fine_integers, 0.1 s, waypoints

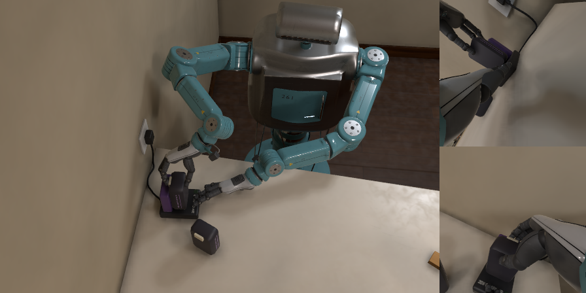R 637 -366 1099, 43 -9 -90, 0 -99 10, 41, tips 16 18 125, 21 73 125, 4 74 125. L 609 -235 930, 35 -27 -90, -33 86 -39, 31, tips 56 -104 75, 27 -145 94, 4 -154 102. Camera 1391 -99 2321, -59 -10 -80, -12 99 -3
63673,-36580,109909,29648,369,6690,4068,1608,1755,12455,2137,7295,12528,410,7351,12522,60932,-23454,92997,-5792,27370,-4985,3066,5596,-10376,7453,2703,-14527,9447,443,-15356,10195

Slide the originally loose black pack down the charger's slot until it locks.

63794,-36645,109039,29672,354,6666,2667,2080,6270,10743,2021,4461,11609,406,5734,12008,60781,-22894,90667,-5580,27645,-3520,1474,5596,-10380,7459,3304,-11325,11849,530,-14756,10796
